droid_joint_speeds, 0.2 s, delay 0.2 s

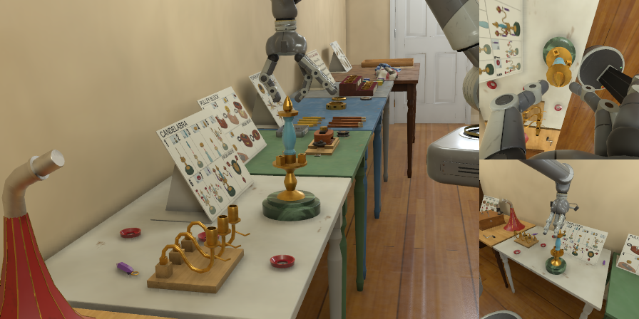R joints -30 23 -39 92 -8 83 118, 607 5 1145, 0 0 -100, -89 -45 0, 37, tips 0 -32 175, 30 124 157, 0 29 178, -30 124 157. Torso joints 791. Base. Camera -290 1431 1374, 59 -78 -24, -80 -59 -5

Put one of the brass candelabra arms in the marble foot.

[-0.45, -0.08, 0.12, 0.25, 0.03, -0.28, 0.48, 0.75, 0.000, 0.000, 0.000, 0.000, 0.000, 0.000, 0.000, 0.000, 0.000, 0.000, 0.000, 0.000, 0.000, 0.000, 0.000, 0.00]
